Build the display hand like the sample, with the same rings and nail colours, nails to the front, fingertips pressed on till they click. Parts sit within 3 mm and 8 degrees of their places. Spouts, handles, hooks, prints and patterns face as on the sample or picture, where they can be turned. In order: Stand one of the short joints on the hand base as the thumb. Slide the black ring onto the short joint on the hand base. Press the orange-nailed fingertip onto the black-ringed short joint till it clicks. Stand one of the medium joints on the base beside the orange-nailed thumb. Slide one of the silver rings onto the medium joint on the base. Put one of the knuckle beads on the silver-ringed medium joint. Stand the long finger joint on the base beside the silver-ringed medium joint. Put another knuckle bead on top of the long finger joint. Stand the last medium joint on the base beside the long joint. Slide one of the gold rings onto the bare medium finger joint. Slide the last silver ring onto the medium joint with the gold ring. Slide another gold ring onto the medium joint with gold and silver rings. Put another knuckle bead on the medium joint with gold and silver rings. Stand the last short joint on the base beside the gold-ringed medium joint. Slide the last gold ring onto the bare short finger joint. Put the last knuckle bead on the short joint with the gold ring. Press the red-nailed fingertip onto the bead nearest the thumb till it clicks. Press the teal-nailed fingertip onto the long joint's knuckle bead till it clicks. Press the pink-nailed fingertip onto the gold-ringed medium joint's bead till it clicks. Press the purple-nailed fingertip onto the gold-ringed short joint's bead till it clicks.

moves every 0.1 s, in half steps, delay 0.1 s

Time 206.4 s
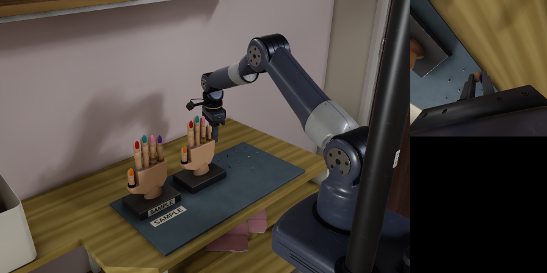C527 R503670572500600501466500594017e542569509

R500464500499538502500
R500466500499538502500
R502466499500536500500
R502464499500536500500
R502464499499536502500
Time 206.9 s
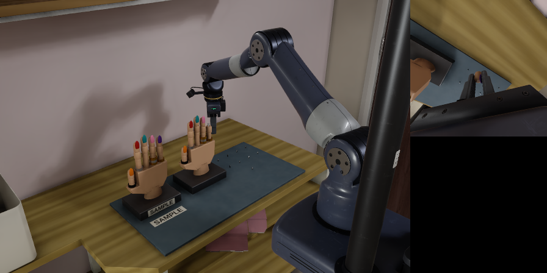C527 R503660572500600501501499600017e544565507

R502466499499536502500
R501466498500536500500
R501466498500536500500
R502464499500538500500
R502464499499538502500
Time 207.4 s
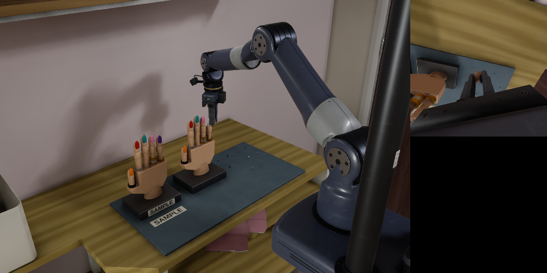C527 R503652572499600501532500595017e545561504

R502466501499536502500
R502466501499536502500
R501464498500536500500
R501464496500536500500
R501466496499538502500
